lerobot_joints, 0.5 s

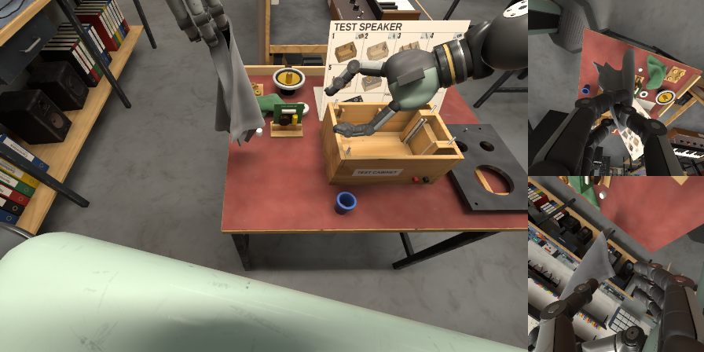R joints 122 54 -114 118 -29 35 -54, 478 -45 1108, -3 78 -62, -65 -49 -58, 52, tips 0 -35 145, 23 34 147, 0 34 147, -23 34 146. L joints 153 41 -119 107 -76 48 3, 474 187 1219, 11 -22 -97, 89 46 0, 0, tips 0 4 144, 23 9 142, 0 -12 149, -23 7 142. Torso joints 691. Base. Camera 122 16 1403, 52 12 -85, 23 -97 0
{"right_j1.pos": 122.1, "right_j2.pos": 54.2, "right_j3.pos": -113.9, "right_j4.pos": 117.9, "right_j5.pos": -29.2, "right_j6.pos": 35.0, "right_j7.pos": -53.7, "right_grip.pos": 41, "right_thumb_x.pos": 0.0, "right_thumb_y.pos": -35.4, "right_thumb_z.pos": 145.2, "right_index_x.pos": 23.0, "right_index_y.pos": 33.9, "right_index_z.pos": 146.5, "right_middle_x.pos": 0.0, "right_middle_y.pos": 34.3, "right_middle_z.pos": 146.9, "right_ring_x.pos": -23.0, "right_ring_y.pos": 34.1, "right_ring_z.pos": 146.5, "left_j1.pos": 153.1, "left_j2.pos": 41.0, "left_j3.pos": -118.7, "left_j4.pos": 107.0, "left_j5.pos": -76.1, "left_j6.pos": 47.7, "left_j7.pos": 3.4, "left_grip.pos": 0, "left_thumb_x.pos": 0.0, "left_thumb_y.pos": 3.8, "left_thumb_z.pos": 143.8, "left_index_x.pos": 23.0, "left_index_y.pos": 8.7, "left_index_z.pos": 141.9, "left_middle_x.pos": 0.0, "left_middle_y.pos": -12.0, "left_middle_z.pos": 149.0, "left_ring_x.pos": -23.0, "left_ring_y.pos": 7.1, "left_ring_z.pos": 141.8, "t1.pos": 691.0, "forward.pos": 0.0, "left.pos": 0.0, "turn_left.pos": 0.0}

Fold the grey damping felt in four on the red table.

{"right_j1.pos": 116.9, "right_j2.pos": 60.5, "right_j3.pos": -112.4, "right_j4.pos": 123.6, "right_j5.pos": -23.7, "right_j6.pos": 27.4, "right_j7.pos": -43.7, "right_grip.pos": 42, "right_thumb_x.pos": 0.0, "right_thumb_y.pos": -35.8, "right_thumb_z.pos": 145.2, "right_index_x.pos": 23.0, "right_index_y.pos": 33.4, "right_index_z.pos": 146.5, "right_middle_x.pos": 0.0, "right_middle_y.pos": 34.7, "right_middle_z.pos": 147.0, "right_ring_x.pos": -23.0, "right_ring_y.pos": 33.7, "right_ring_z.pos": 146.4, "left_j1.pos": 152.8, "left_j2.pos": 40.3, "left_j3.pos": -117.8, "left_j4.pos": 107.6, "left_j5.pos": -76.1, "left_j6.pos": 44.8, "left_j7.pos": 15.3, "left_grip.pos": 0, "left_thumb_x.pos": 0.0, "left_thumb_y.pos": -13.6, "left_thumb_z.pos": 133.7, "left_index_x.pos": 23.0, "left_index_y.pos": 8.9, "left_index_z.pos": 141.1, "left_middle_x.pos": 0.0, "left_middle_y.pos": 7.4, "left_middle_z.pos": 141.1, "left_ring_x.pos": -23.0, "left_ring_y.pos": 7.7, "left_ring_z.pos": 141.3, "t1.pos": 691.8, "forward.pos": 0.0, "left.pos": 0.0, "turn_left.pos": 0.0}
